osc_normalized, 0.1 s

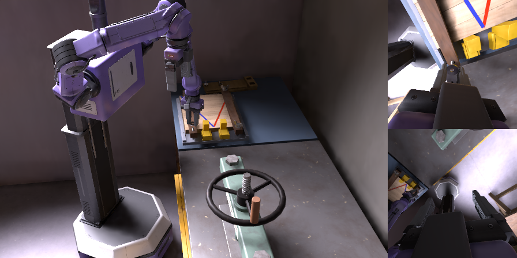R 471 -187 549, 0 0 -100, 0 -100 0, 94. L 347 194 118, 0 0 -100, 100 -4 0, 28. Base. Camera 1007 -1281 1197, -33 75 -57, 92 40 -1

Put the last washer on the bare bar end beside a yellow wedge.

[0.000, 0.000, 0.000, 0.000, 0.000, 0.000, -1.00, 0.000, -0.001, -0.026, 0.000, 0.000, 0.000, 0.62, 0.000, 0.000, 0.000]
